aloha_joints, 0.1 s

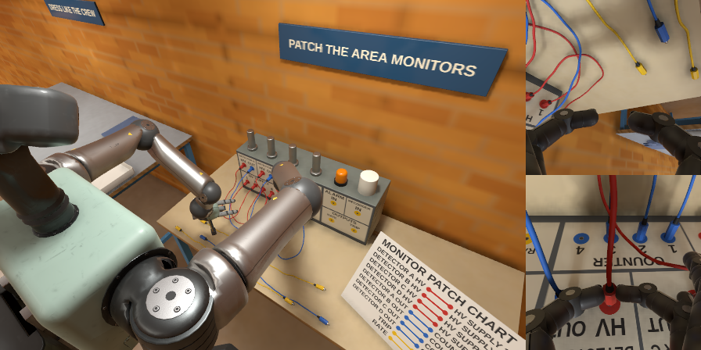R joints 82 4 -121 56 -38 -15 50, 747 -33 172, 54 6 -84, -10 99 1, 8, tips 0 -17 130, 23 77 145, 0 9 131, -23 76 145. L joints 80 21 -124 104 -85 -43 148, 487 237 153, 40 42 -82, -77 63 -5, 27, tips 0 23 129, 23 -101 130, 0 -22 130, -23 -103 129. Torso joints 928. Base. Camera 35 -467 1071, 56 48 -68, 59 -80 -9
[1.403, 0.365, -2.158, 1.822, -1.478, -0.753, 2.579, 0.21, 0.000, 0.023, 0.129, 0.023, -0.101, 0.130, 0.000, -0.022, 0.130, -0.023, -0.103, 0.129, 1.433, 0.077, -2.113, 0.982, -0.659, -0.267, 0.874, 0.07, 0.000, -0.017, 0.130, 0.023, 0.077, 0.145, 0.000, 0.009, 0.131, -0.023, 0.076, 0.145, 0.928, 0.000, 0.000, 0.000]

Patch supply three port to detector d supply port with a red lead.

[1.402, 0.365, -2.158, 1.821, -1.477, -0.753, 2.578, 0.22, 0.000, 0.022, 0.129, 0.023, -0.103, 0.129, 0.000, -0.022, 0.130, -0.023, -0.103, 0.128, 1.426, 0.062, -2.113, 0.939, -0.656, -0.246, 0.860, 0.00, 0.000, -0.007, 0.124, 0.023, 0.077, 0.145, 0.000, -0.005, 0.122, -0.023, 0.076, 0.145, 0.928, 0.000, 0.000, 0.000]
